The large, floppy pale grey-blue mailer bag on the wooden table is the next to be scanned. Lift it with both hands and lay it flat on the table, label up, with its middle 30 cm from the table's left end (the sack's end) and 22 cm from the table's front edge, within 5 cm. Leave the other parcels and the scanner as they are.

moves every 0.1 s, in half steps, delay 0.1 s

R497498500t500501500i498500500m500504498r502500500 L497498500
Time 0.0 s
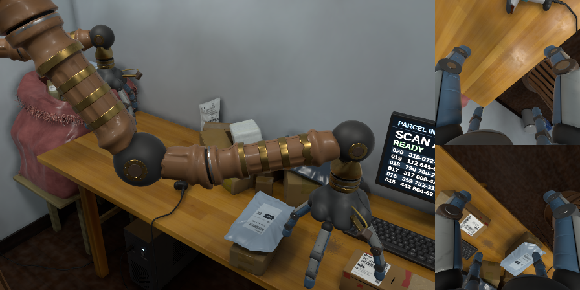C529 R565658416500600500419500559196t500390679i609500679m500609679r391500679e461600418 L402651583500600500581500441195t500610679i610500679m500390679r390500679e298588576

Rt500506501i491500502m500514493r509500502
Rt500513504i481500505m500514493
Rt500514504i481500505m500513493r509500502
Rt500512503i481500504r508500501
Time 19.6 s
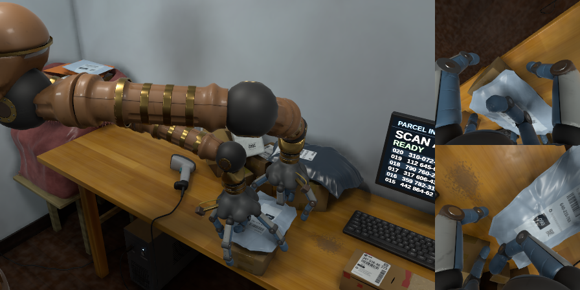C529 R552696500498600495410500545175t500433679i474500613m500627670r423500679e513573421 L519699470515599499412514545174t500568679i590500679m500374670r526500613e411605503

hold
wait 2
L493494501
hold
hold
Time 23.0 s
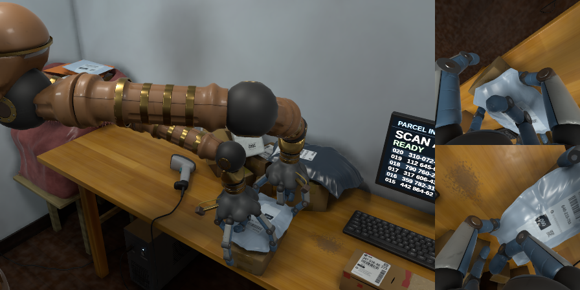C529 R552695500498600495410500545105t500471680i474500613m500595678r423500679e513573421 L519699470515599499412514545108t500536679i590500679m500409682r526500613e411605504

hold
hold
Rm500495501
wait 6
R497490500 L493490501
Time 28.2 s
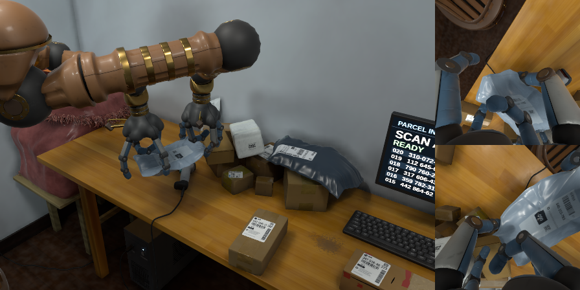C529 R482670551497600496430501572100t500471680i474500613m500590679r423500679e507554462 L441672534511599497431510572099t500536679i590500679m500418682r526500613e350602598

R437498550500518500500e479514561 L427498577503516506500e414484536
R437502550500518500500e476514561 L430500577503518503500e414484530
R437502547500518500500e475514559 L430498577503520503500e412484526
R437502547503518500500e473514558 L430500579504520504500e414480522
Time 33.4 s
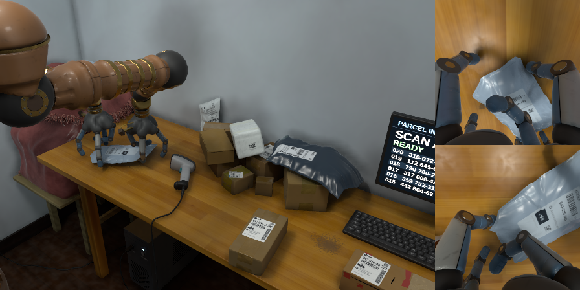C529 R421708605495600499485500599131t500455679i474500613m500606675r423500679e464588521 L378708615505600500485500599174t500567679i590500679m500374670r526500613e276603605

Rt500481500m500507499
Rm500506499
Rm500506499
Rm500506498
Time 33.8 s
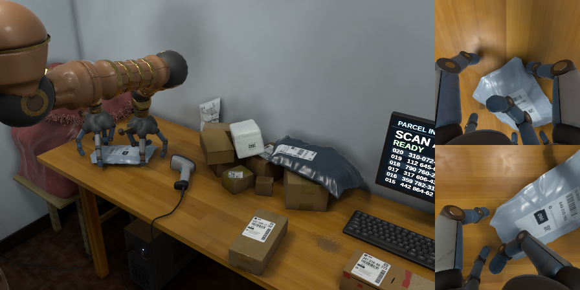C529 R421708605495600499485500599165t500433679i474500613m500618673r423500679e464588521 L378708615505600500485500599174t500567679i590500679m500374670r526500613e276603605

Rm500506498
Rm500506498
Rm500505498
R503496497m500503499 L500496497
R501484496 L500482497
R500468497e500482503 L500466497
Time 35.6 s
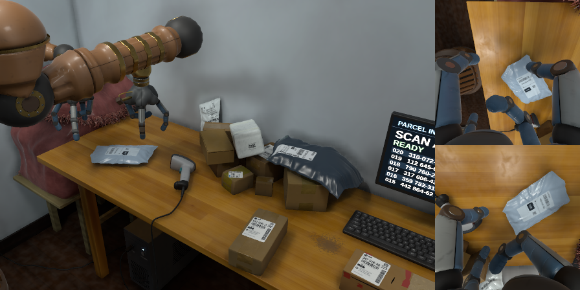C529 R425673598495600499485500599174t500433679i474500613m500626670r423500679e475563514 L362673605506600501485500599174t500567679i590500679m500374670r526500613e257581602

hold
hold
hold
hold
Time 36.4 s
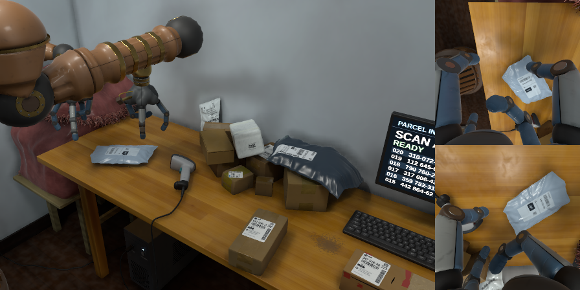C529 R425673598495600499485500599174t500433679i474500613m500626670r423500679e476563513 L362673605505600501485500599174t500567679i590500679m500374670r526500613e256581602

hold
hold
hold
hold
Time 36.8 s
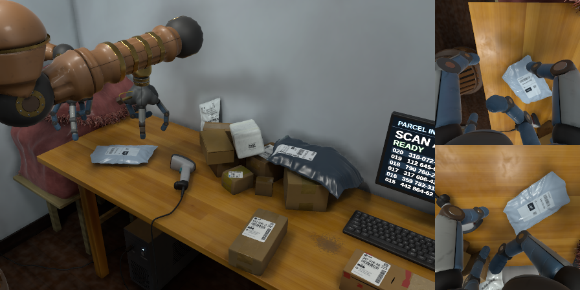C529 R425673598495600499485500599174t500433679i474500613m500626670r423500679e476563513 L362673605505600500485500599174t500567679i590500679m500374670r526500613e256581602

done
